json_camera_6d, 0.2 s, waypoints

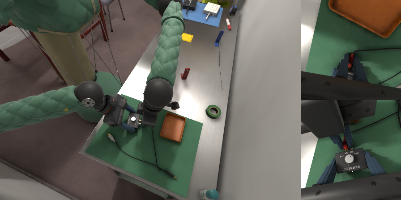R -70 85 615, 60 50 63, -12 83 -55, 65. L -22 87 620, -22 51 83, -11 83 -54, 12. Camera 585, 5 -55 -84
{"right": {"position": [-0.070, 0.085, 0.615], "rotation": [0.789, -0.256, -0.558, -0.117, 0.830, -0.545], "gripper": 0.065}, "left": {"position": [-0.022, 0.087, 0.620], "rotation": [0.970, 0.211, 0.125, -0.110, 0.832, -0.544], "gripper": 0.012}}

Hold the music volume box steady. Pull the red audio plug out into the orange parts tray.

{"right": {"position": [-0.070, 0.085, 0.615], "rotation": [0.789, -0.255, -0.558, -0.117, 0.831, -0.544], "gripper": 0.055}, "left": {"position": [-0.022, 0.087, 0.619], "rotation": [0.970, 0.210, 0.124, -0.110, 0.831, -0.545], "gripper": 0.000}}
